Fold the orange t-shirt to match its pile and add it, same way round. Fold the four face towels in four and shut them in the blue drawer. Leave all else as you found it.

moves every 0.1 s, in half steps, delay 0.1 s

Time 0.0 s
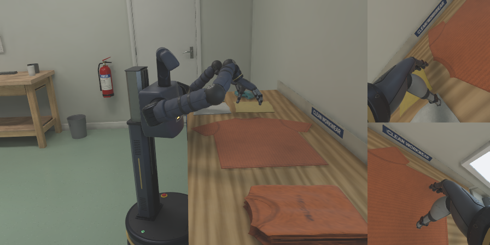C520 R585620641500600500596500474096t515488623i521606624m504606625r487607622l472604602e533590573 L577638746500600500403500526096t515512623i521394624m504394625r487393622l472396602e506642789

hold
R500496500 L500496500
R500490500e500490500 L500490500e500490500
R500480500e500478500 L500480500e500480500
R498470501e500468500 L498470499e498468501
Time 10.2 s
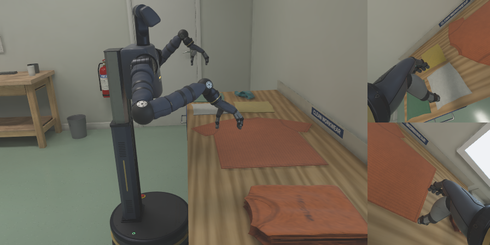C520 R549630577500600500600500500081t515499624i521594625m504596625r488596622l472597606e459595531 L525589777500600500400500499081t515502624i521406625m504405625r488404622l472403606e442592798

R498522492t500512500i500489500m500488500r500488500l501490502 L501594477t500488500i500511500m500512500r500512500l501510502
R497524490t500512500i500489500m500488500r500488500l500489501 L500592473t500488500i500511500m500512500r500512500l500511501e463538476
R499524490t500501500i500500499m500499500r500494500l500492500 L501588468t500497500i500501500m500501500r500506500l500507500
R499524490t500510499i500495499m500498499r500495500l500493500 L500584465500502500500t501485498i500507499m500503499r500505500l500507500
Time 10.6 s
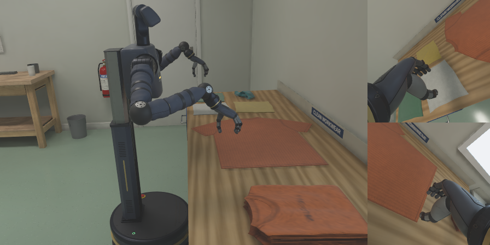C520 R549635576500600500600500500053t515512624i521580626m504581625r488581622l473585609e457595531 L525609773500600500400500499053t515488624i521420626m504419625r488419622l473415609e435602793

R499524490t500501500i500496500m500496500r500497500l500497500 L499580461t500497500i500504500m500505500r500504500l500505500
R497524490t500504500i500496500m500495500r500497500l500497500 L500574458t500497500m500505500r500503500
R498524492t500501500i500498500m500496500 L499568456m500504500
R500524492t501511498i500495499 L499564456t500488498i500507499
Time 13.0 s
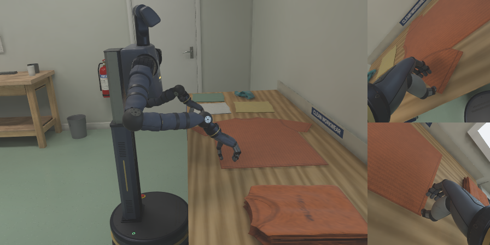C520 R547663565500600500600500500040t515519624i521574625m504574625r488575622l473577609e449602535 L516663692500600500400500500040t515481624i521426625m504426625r488425622l473423609e435642744

hold
R502504499 L501504502
R502510499 L501510502
R502518501 L501520502
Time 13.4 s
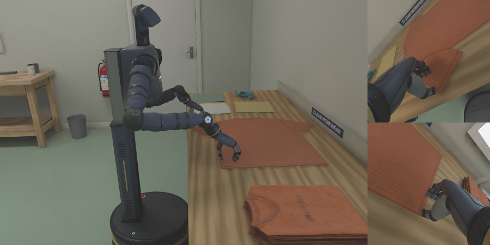C520 R547664565500600500600500500040t515519624i521574625m504574625r488575622l473577609e449603535 L516664692500600500400500500040t515481624i521426625m504426625r488425622l473423609e435642744

R502526501 L500526500
R502530501 L498528501
R502526501 L501526502
R502520501 L501522502
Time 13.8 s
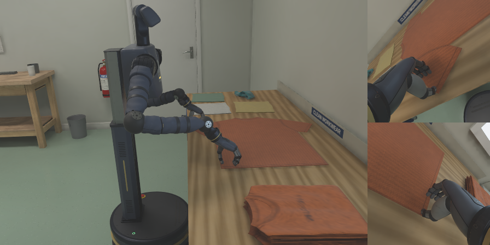C520 R548669565500600500600500500040t515519624i521574625m504574625r488575622l473577609e449606537 L515669693500600500400500500040t515481624i521426625m504426625r488425622l473423609e433642745

R502514499 L500514500
R500506500
hold
L498500501
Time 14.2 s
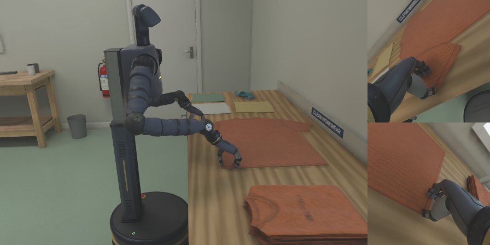C520 R548672565500600500600500500040t515519624i521574625m504574625r488575622l473577609e449608538 L516672693500600500400500500040t515481624i521426625m504426625r488425622l473423609e432641746

hold
L500500500
R500504500 L500502500
R500506500 L500506500
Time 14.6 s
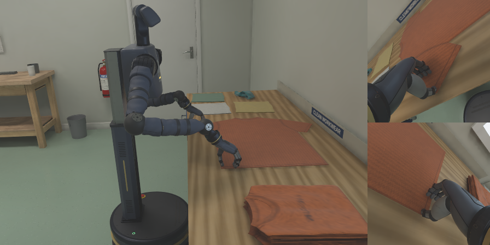C520 R548672565500600500600500500040t515519624i521574625m504574625r488575622l473577609e449608538 L516672693500600500400500500040t515481624i521426625m504426625r488425622l473423609e432641746

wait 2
R500504500m500500501 L500504500
Rt500502500i500498500m500498500r500497500l500497500 Lt500498500i500502500m500502500r500503500l500503500
R502504499t500510499i500496500r500494500l500495500 L502504499t500491499i500505499r500506500l500506500
R504504501t501521495i500490498m500496499l500495500 L504504501t501480496i500511498m500505499r500506500l500506500
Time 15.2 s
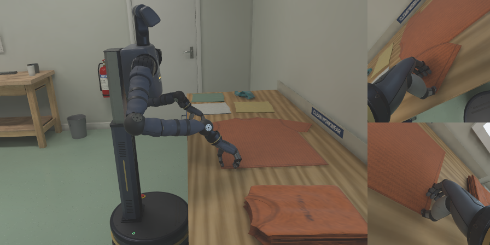C520 R548672565501600500600499500038t515520624i521573625m504573625r488574622l473575609e449608538 L516672693500600500400500500038t515480624i521426625m504426625r488426622l473424609e432641746

R506504500t503532489i499483496m500492498r500496500l500496500 L506504500t503468490i500517496m500509498r500505500l500505500
R506504500t504532487i499481495m500490498r500496500l500496500 L506504500t504468487i499519495m500511497r500504500l500504500
R504502501i500485496m500490498r500495500l500495500 L504502501i499515496m500510498r500505500l500505500
R504500501t501514494i500487496m500492498r500494500l500494500 L504500501t501489496m500507499r500506500l500506500
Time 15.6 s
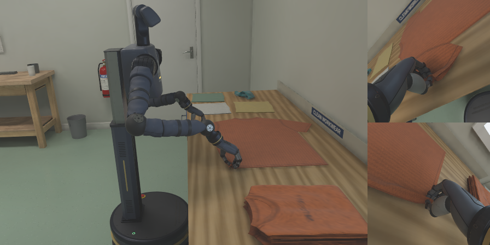C520 R550673565500600500600500500001t517547617i520562623m504565623r488568622l472570609e450609539 L517673693500600500400500500000t517452617i521439623m504436623r488433622l472431609e433642746

R504500501t501512495i500487496m500494499r500495500l500494500 L506500500t501491497i500512497m500504500r500506500l500506500
R506502500t501513495i499486496r500496500l500495500 L506502500i500513496m500504500r500505500l500505500
R508502500t501512495m500495500r500496500l500496500 L506502500t501492497r500504500l500504500
R506502498t501515493i499484495m500494499r500496500l500497500 L506502500t501489495i499515495m500504499r500504500l500504500
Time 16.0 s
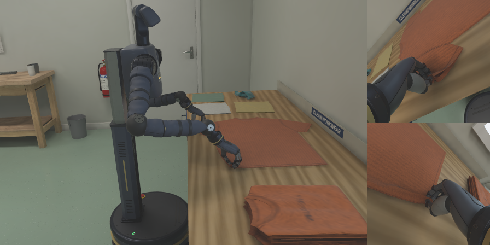C520 R551673565500600500600500500000t517548618i521562624m504560623r488561622l472563609e451610539 L518673693500600500400500500000t517452618i521440624m504442623r488440622l472438609e434642745

R506502498t501516492i500483494m500493498r500496500l500497500 L508502500t501488495m500504499
R506502500t502518491i500482493 L508502500t502485493i499517494m500505499r500502500l500502500
R508504500t502520489i499480492m501493497r500498500l500498500 L506504500t502482491i500519493m501506499r500502500l500502500
R506504500t502520489m501493498l500498500 L506504500t503481490i500521492m501506498
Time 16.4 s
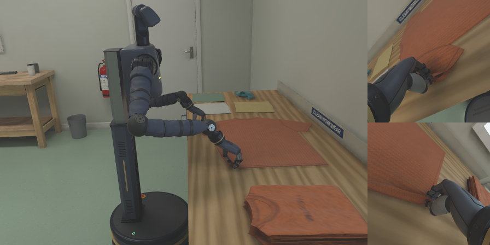C520 R552673565500600500600500500000t518548619i522561625m504558623r488557622l472559609e452610539 L519673693500600500400500500000t517451618i520440625m504444623r488443622l472441609e435642745

Rr500499500 Lt502481490r500502500l500502500
R502504499499500502500t502519490r500499500 Lt501483492i498520493r500502500l500502500
Rt503520489i501479492r500498500l500499500 Lt501482491i498520492m500506498r500502500
Rt503521488i501478492m500493497 Lt502479488i498522491m500507497r500502500l500502500
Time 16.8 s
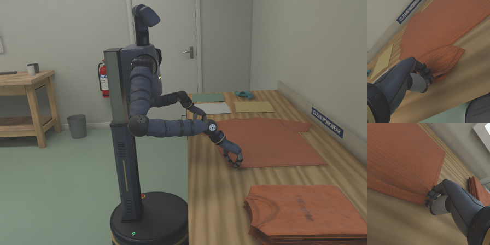C520 R552673565500600500600500500000t517549619i519562625m504557624r488556622l472558609e453611539 L520672693500600500400500500000t517451619i520440626m505445623r488446622l472444609e436642745

Lt503478487i499524490m500508497r500502500
Rt502522488i500477491m501492497l501499500
Rt502523487r500499500
Rt502523487l500498500 Lt500477487m500505498r500501500l501502500
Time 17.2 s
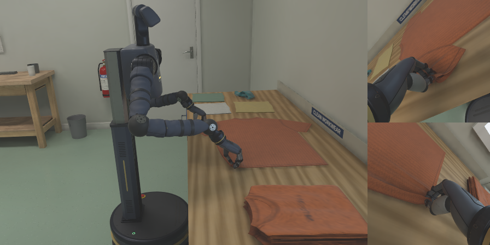C520 R553672565500600499600500500000t519548620i524560626m504556624r488554622l472557609e453611539 L520672693500600500400500500000t520451619i528443625m504448623r488448622l472445609e436642745

Rt501523487m500492497r500498500 L500504500i491519492r500501500
Li490519492r500502500
Rl500499500 L500504500t501478487m501506497l500501500
Rt501524486i493478491 Lt501477487l500501500
Li490520491
Rm501492496 Lr500501500l500501500
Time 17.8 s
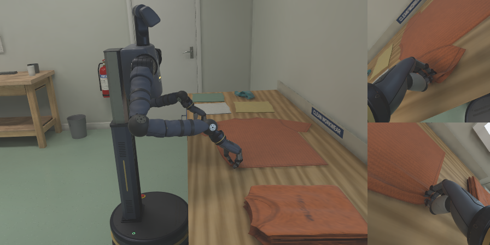C520 R553672565500600500600500500000t519549620i526560626m504555624r488552622l472554609e453611539 L520672693500600500400500500000t519449619i529444625m504448623r488450622l473448609e436642745

Ri496476490r500499500l500499500 Lt502477486i491522491m501507497
Li493523490m501508497
R500506500 Li494524489
Rt501525486i491479491 Li495525489r500501500l500501500
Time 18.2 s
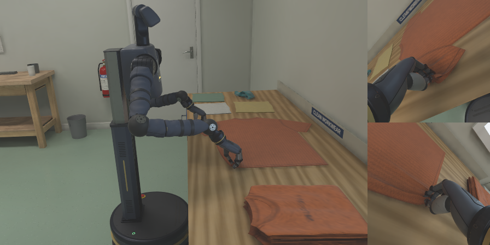C520 R552672565500600500600500500000t520549620i529558626m505555624r488552622l472554609e453611539 L520672692500600499400500500000t517448620i525442627m504448624r488451622l473448609e436642745

Rm500491496
Rt500525485
Rt500525485r500499500l500499500
L501506502
R501502502 L505500503
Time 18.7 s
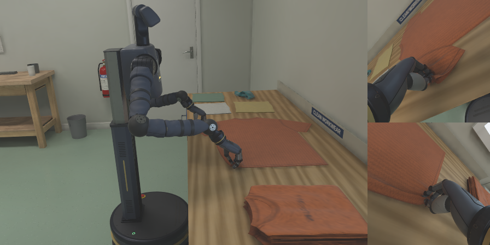C520 R552672565500600500600500500000t520549620i530557626m504554624r488551622l472553609e453611539 L520672692501600500400501500000t517448620i522441627m503448624r488451622l472449609e436642745

R502500501r500499500 L509490502
R504494501t500526485i489479491 L517474501
R506490498 L523462499i497526488
R508486498m500491496 L527456498
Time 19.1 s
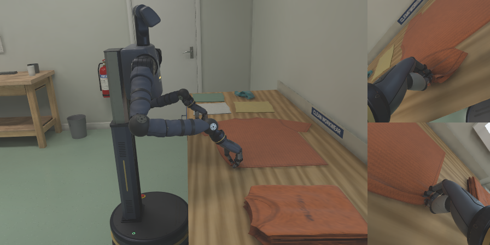C520 R553672565499600500600501500000t519550620i528559626m504554624r488550622l472552609e454610539 L523668693500600500400500500000t517448620i522441627m503448624r488451622l472449609e439643744

R508486498i493476489 L531454499e549504489
R508486500i494475489m501491496l501499500 L534456500
R508488500t503525484 L535458500
R510486499 L535458500
